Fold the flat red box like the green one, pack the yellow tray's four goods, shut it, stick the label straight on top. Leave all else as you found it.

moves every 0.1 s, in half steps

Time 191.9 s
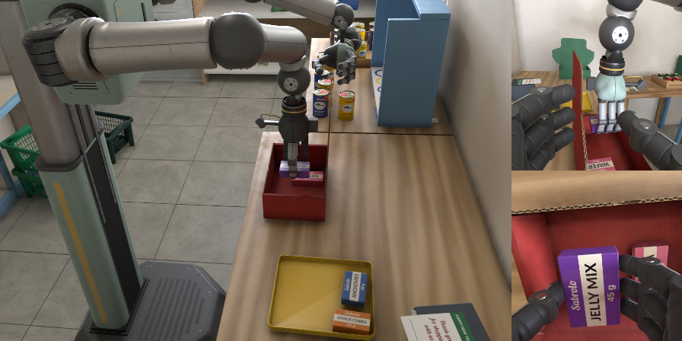C535 R513684511499600493514507599045t500464645i523526647m500526647r477527647e484578457 L541643564466500406406500534039t500529645i523472646m500472647r477472647e488602633

R499580496e506546518
R498568498
R497554497
R496538499
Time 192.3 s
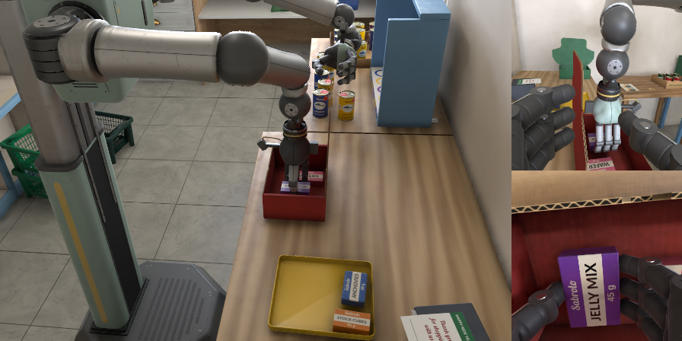C535 R513698511499600493514507599045t500464645i523526647m500526647r477527647e485587460 L541643564466500406406500534039t500529645i523472646m500472647r477472647e488601633

R498526500
R498514498500500500500
hold
hold
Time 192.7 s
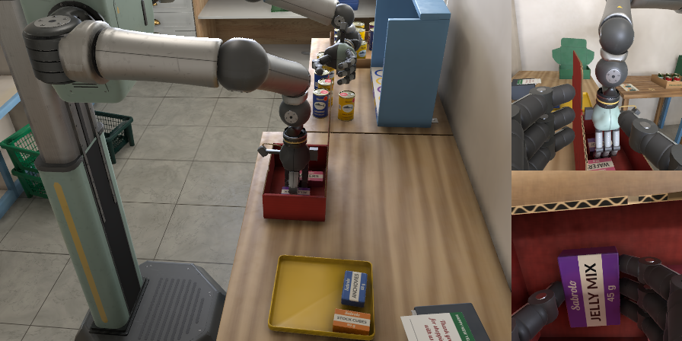C535 R513703511499600493514507599045t500464645i523526647m500526647r477526647e485590461 L541643564466500406406500534039t500529645i523472646m500472647r477472647e488601633

R497498497t500508499i500496499m500495499r500495499
R496492499t500503500i500499500m500498500r500498500
R498468502t500499500i500501500m500501500r500501500
R499440504
R499418504t500499500i500501500m500501500r500501500
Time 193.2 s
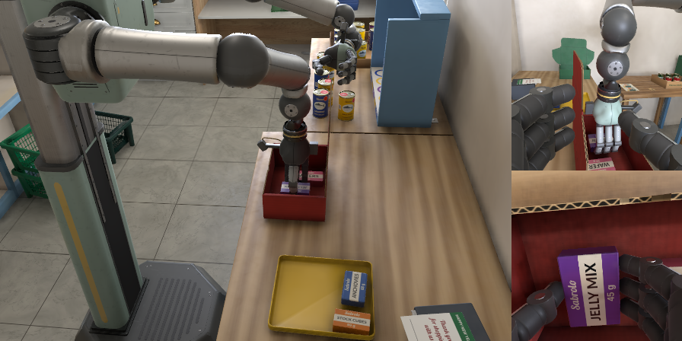C535 R513699511499600493514507599048t500462645i523527647m500527647r477528647e485586459 L541643564466500406406500534039t500529645i523472646m500472647r477472647e488601633

R497410505i500501500m500501500r500501500
R498420502500498500500t500497500i500503500m500503500r500503500
R497436487500494500500t500493500i500508500m500508500r500508500e494458482
R491456437504472501500t500490500i500513500m500513500r500513500e480458440
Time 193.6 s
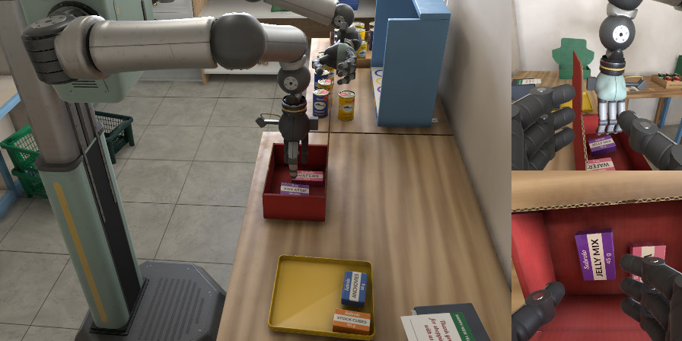C535 R513681512499600493513507599051t500461645i523530647m500530647r477530647e484576456 L541643564466500406406500534039t500529645i523472646m500472647r477472647e488601633

R487464382506448501500t500489500i500515500m500515500r500515500e461454391
R482474338508430502500t500489500i500514500m500514500r500514500e438462361
R481478318508420502500t500488500i500513500m500513500r500513500e419468355
R485488335506424501500t500490500i500510500m500510500r500510500e423478387
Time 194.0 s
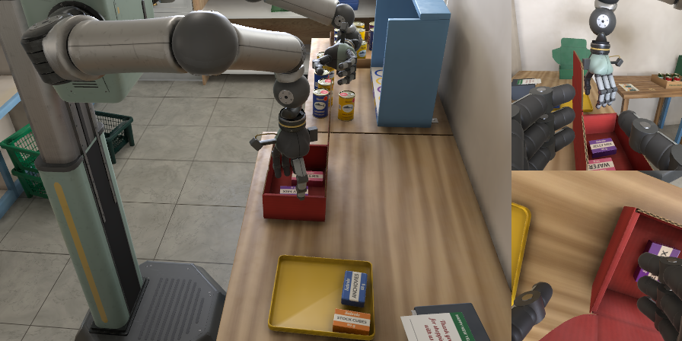C535 R510674480501600499465502594083t500447645i523548647m500548647r477548647e471567428 L541643563466500406406500534039t500529645i523472646m500472647r477472647e488601633

R496494360502430500500t500494499
R523500376500436502500t500498499e458506450
R552504386498440502500t500501499e481516475
R576508390498442500500t500502500e501526494
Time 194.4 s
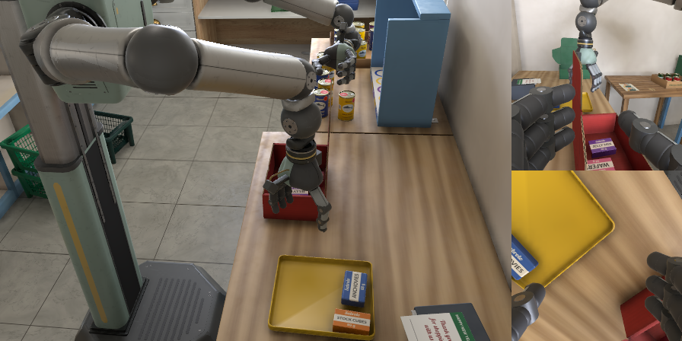C535 R515674452500600500425500567093t500443645i523553647m500553647r477554647e460567415 L541643564466500406406500534039t500529645i523472646m500472647r477472647e488601633

R586508396498444500500e522536513
R586508406498448500500e538534533
R579508421500454500500e545526547
R560504444498466498500e540526544
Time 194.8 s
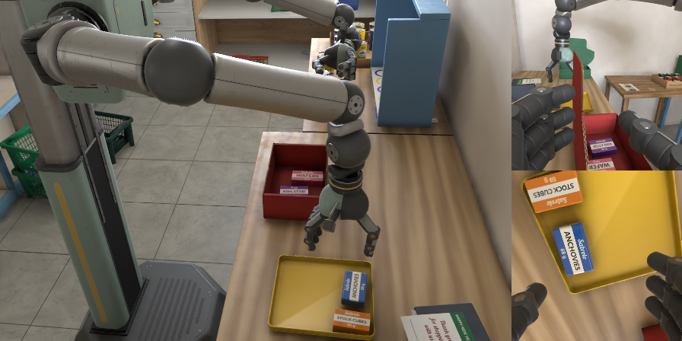C535 R533676431499600501406499534092t500444645i523554647m500554647r477554647e466573420 L541643563466500406406500534039t500529645i523472646m500472647r477472647e488601633

R536502467498480498500e525524526
R516500483498490498500e515518516
hold
hold
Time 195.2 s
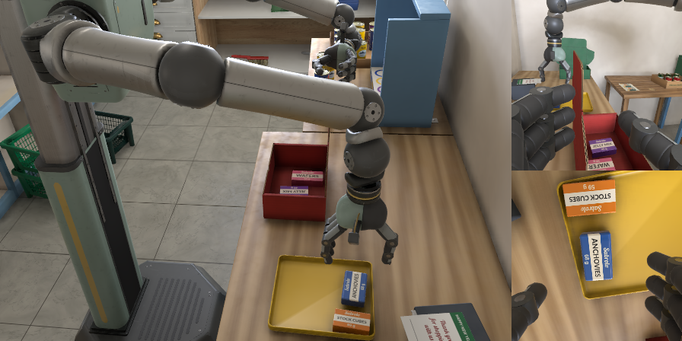C535 R539677426500600500403500525092t500444645i523554647m500554647r477554647e469576422 L541643563466500406406500534039t500529645i523472646m500472647r477472647e488601633

hold
hold
hold
hold
R495498503
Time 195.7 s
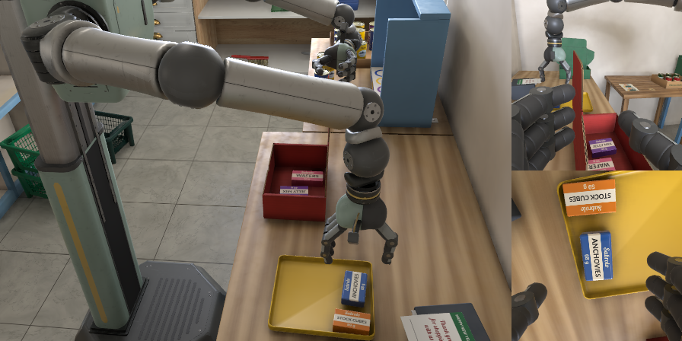C535 R539677427500600500403500525092t500444645i523554647m500554647r477554647e469576422 L541643563466500406406500534039t500529645i523472646m500472647r477472647e488601633

hold
hold
hold
R499520504t500504500i500498499m500498499r500498499 Le502510498
R498542508t500507500i500495499m500495499r500495499
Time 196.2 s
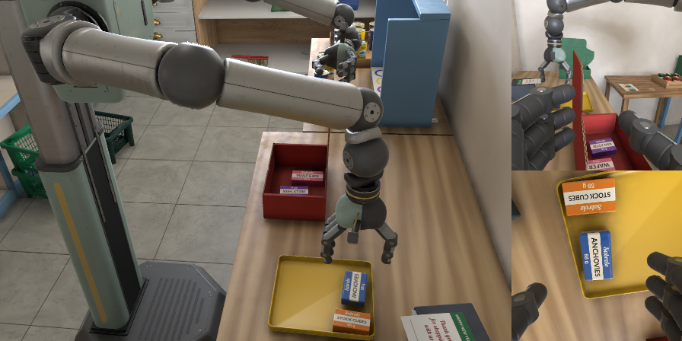C535 R539677427500600500403500525092t500444645i523554647m500554647r477554647e469577422 L541643563466500406406500534039t500529645i523472646m500472647r477472647e488601633

R498554510t500510500i500492500m500492500r500492500
R500554508t500510500i500490500m500490500r500490500
R499552506t500508500i500489500m500489500r500489500
R497544503t500506500i500495500m500495500r500495500
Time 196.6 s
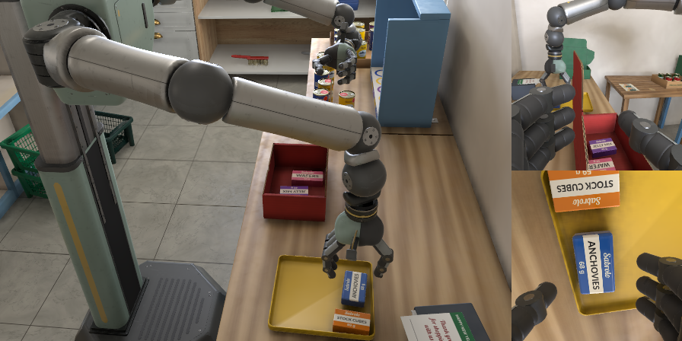C535 R539690429500600500403500525071t500454645i523543646m500543647r477543647e471585425 L541643563466500406406500534039t500529645i523472646m500472647r477472647e488602633

R498536502t500506500i500495500m500495500r500495500
R496532499t500506500i500496500m500496500r500496500
R496528499t500499500i500495500m500495500r500495500
R498520500t500501500i500499500m500499500r500499500
